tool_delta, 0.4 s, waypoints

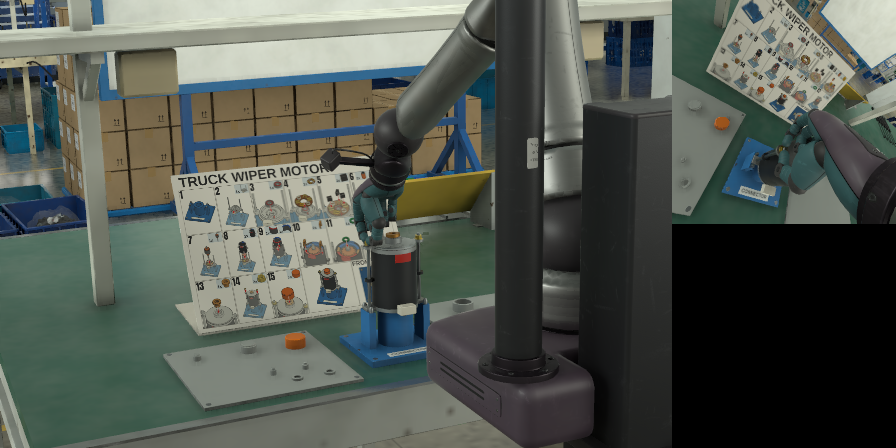R 40 484 1783, -1 100 0, -27 -1 96, 0, tips 17 36 105, 19 57 107, 6 43 70, -10 40 62, -21 39 56. Base. Camera 662, -1 24 97, 100 3 0

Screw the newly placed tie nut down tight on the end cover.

R500498500499499589501t503509496i502490495m500500498r500501499l500501499 B500500500
